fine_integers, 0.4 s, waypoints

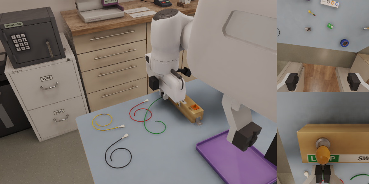R 324 -509 39, -1 0 -100, 14 99 0, 3. L 577 -66 354, 0 0 -100, 0 100 0, 80. Camera 698 -65 473, -42 -69 -59, -84 54 -5
32436,-50886,3896,-2234,-31204,-15,258,57652,-6560,35381,-6,31416,-1,8000

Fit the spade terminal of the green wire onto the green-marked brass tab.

32440,-50891,4006,-2243,-31238,-19,1758,57641,-6578,35382,-5,31416,-1,8000
